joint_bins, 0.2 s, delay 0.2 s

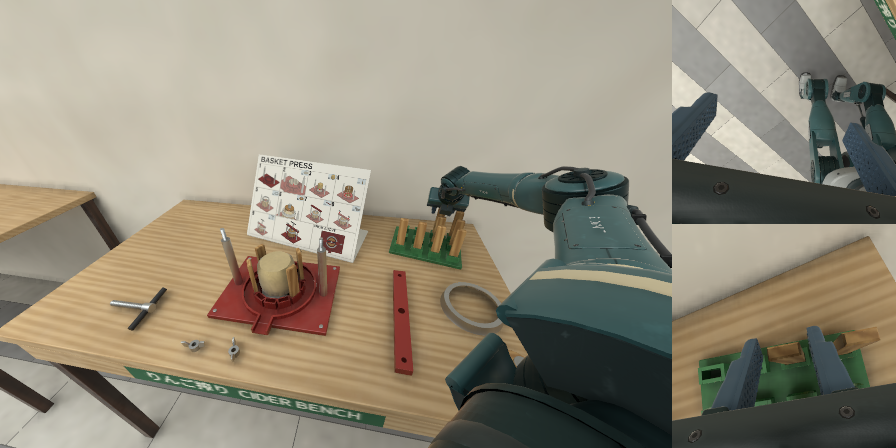R joints 94 75 -117 54 -104 42 49, 478 -758 122, 35 -51 -79, -82 -57 0, 40. L joints 128 67 -93 107 -65 115 37, 363 327 391, -1 -1 -100, -15 -99 1, 110. Torso joints 405. Base. Head -35 34. Camera 102 -51 551, 68 -48 -56, -58 -82 0

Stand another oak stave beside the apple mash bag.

128 128 128 128 128 128 128 28 128 128 128 128 128 128 128 255 128 128 128 128 128 128
